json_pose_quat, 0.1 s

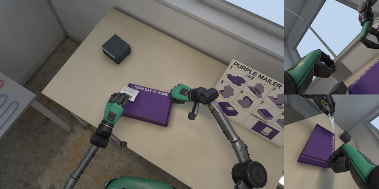R 582 -100 124, 2 5 -100, 38 92 6, 0, tips 15 41 123, 21 51 125, 4 50 125, -12 50 122, -28 53 109. L 545 129 192, 88 -21 -43, -37 26 -89, 0, tips 16 -42 123, 21 -54 125, 4 -52 126, -12 -47 121, -28 -51 109. Base. Camera 192 -4 1197, 35 6 -93, 14 -99 -1
{"right": {"position": [0.582, -0.100, 0.124], "rotation": [0.003, 0.196, 0.980, 0.029], "gripper": 0.000, "thumb": [0.015, 0.041, 0.123], "index": [0.021, 0.051, 0.125], "middle": [0.004, 0.050, 0.125], "ring": [-0.012, 0.050, 0.122], "little": [-0.028, 0.053, 0.109]}, "left": {"position": [0.545, 0.129, 0.192], "rotation": [0.366, -0.465, 0.706, -0.389], "gripper": 0.000, "thumb": [0.016, -0.042, 0.123], "index": [0.021, -0.054, 0.125], "middle": [0.004, -0.052, 0.126], "ring": [-0.012, -0.047, 0.121], "little": [-0.028, -0.051, 0.109]}, "base": [0.000, 0.000, 0.000]}

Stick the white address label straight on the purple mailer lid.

{"right": {"position": [0.581, -0.102, 0.124], "rotation": [0.006, 0.196, 0.980, 0.030], "thumb": [0.015, 0.044, 0.122], "index": [0.021, 0.049, 0.125]}, "left": {"position": [0.545, 0.071, 0.195], "rotation": [0.372, -0.472, 0.699, -0.388], "thumb": [0.016, -0.052, 0.120], "index": [0.021, -0.046, 0.122], "middle": [0.004, -0.047, 0.123]}}
